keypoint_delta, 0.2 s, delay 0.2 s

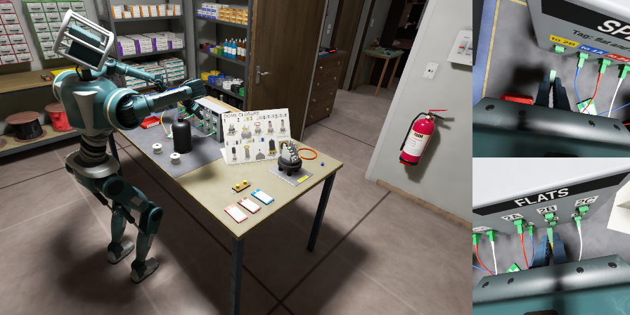R -202 726 1555, 39 84 38, 69 1 -72, 8. L -434 757 1793, 25 94 24, 69 0 -72, 8. Base. Camera 884, 2 55 84, 100 -3 0

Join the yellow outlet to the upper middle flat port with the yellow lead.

R504519502508499496497499507 L507520507497500505508501493 B500500500
